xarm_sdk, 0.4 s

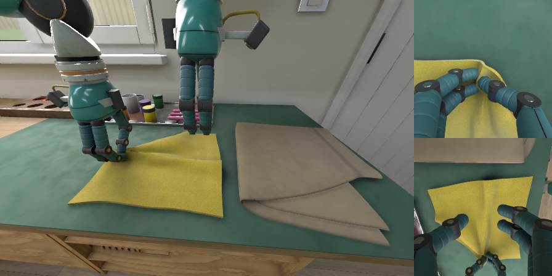R 418 10 111, 0 1 -100, -100 8 0, 38, tips 0 -28 146, 12 27 147, -12 27 147. L 436 191 22, 0 0 -100, 99 -10 0, 0, tips 0 2 141, 12 -14 144, -12 -12 145. Base. Head 0 33. Camera 197 0 213, 84 0 -55, 0 -100 0
right.set_servo_cartesian([417.6, 9.8, 110.9, 179.9, 0.4, -94.5])
right.set_gripper_position(259)
right.move_thumb(0.0, -28.4, 145.6)
right.move_index(11.5, 27.2, 146.7)
right.move_middle(-11.5, 27.2, 146.8)
left.set_servo_cartesian([436.2, 190.6, 22.3, 179.8, 0.0, 84.1])
left.set_gripper_position(0)
left.move_thumb(0.0, 1.9, 141.1)
left.move_index(11.5, -13.7, 143.7)
left.move_middle(-11.5, -12.1, 144.7)
base.move(0.0, 0.0, 0.0)
head.move(0.0, 33.1)

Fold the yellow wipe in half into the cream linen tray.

right.set_servo_cartesian([417.6, 9.8, 98.3, 179.9, 0.4, -94.5])
right.move_thumb(0.0, -28.5, 145.8)
right.move_index(11.5, 27.8, 146.4)
right.move_middle(-11.5, 27.0, 147.3)
left.move_thumb(0.0, -19.6, 126.5)
left.move_index(11.5, 1.6, 137.3)
left.move_middle(-11.5, 9.8, 133.9)
base.move(0.1, 0.1, 0.0)
